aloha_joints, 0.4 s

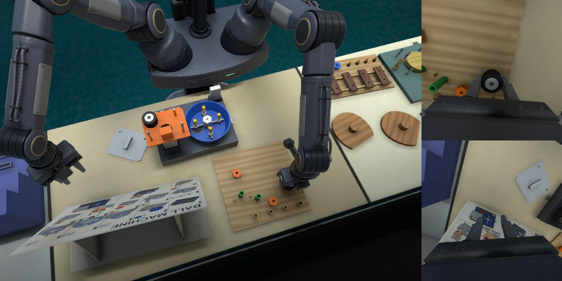R joints 28 29 -5 78 -16 63 -56, 455 -501 183, 0 0 -100, -49 87 0, 41. L joints -9 68 -8 60 -15 55 15, 618 131 35, 0 0 -100, 1 100 0, 43. Torso joints 510. Base. Camera 781 -185 913, -40 11 -91, 27 96 0
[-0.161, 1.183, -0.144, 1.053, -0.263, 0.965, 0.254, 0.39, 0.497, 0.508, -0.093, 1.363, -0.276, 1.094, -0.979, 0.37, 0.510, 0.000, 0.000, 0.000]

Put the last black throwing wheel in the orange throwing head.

[-0.276, 1.012, -0.146, 1.181, -0.255, 1.039, 0.327, 0.31, 0.497, 0.508, -0.093, 1.363, -0.276, 1.093, -0.980, 0.37, 0.510, 0.000, 0.000, 0.000]
